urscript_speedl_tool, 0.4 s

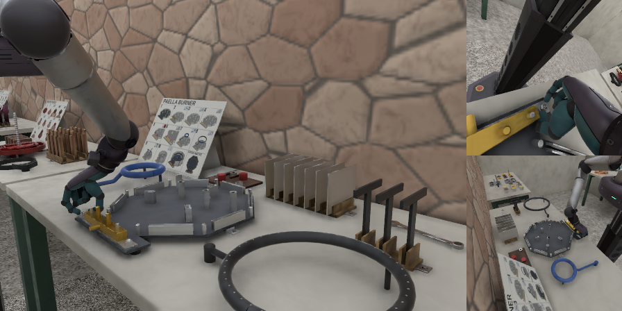R -386 347 896, 0 100 0, -99 0 13, 11, tips 16 28 106, 18 63 108, 7 45 63, -10 43 56, -22 42 51. Base. Camera 1189, 0 22 98, 100 2 0

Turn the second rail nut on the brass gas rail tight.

speedl(in_tool([-0.001, 0.000, 0.014, 0.00, 0.00, 0.00]), a=5)
rq_move(224)
set_thumb([0.000, 0.000, 0.000])
set_index([0.000, 0.000, 0.000])
set_middle([0.000, 0.000, 0.000])
set_ring([0.000, 0.000, 0.000])
set_little([0.000, 0.000, 0.000])
set_base([0.000, 0.000, 0.000])
